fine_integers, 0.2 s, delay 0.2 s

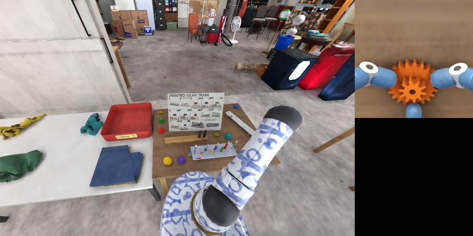R 351 -436 8, 0 0 -100, 50 87 0, 41, tips 0 -29 132, 24 14 133, -25 15 132. Base. Camera 19 142 779, 68 -8 -73, -11 -99 0
35085,-43620,810,8123,30290,-41,4121,0,-2876,13242,2433,1415,13273,-2500,1451,13238,0,0,0

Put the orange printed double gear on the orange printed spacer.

35072,-43606,831,8122,30284,-53,3056,0,-2276,13242,2030,1113,13269,-2100,1251,13238,17,-11,1
